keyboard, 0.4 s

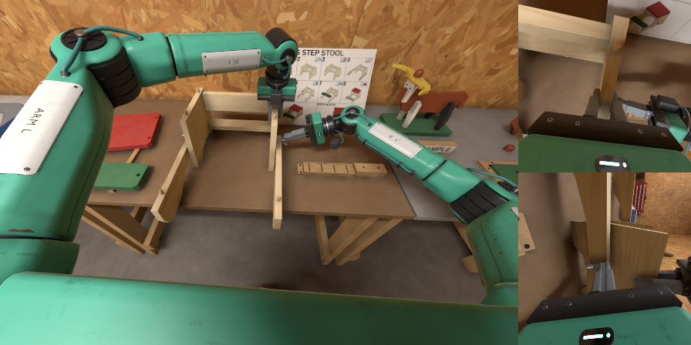R 101 439 522, -93 37 6, -38 -91 -14, 0. L 52 373 562, 1 99 17, 100 0 -7, 19. Base. Camera 537, 0 77 63, 100 0 0

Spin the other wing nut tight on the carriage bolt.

R> d1 f17 w19 L> x19
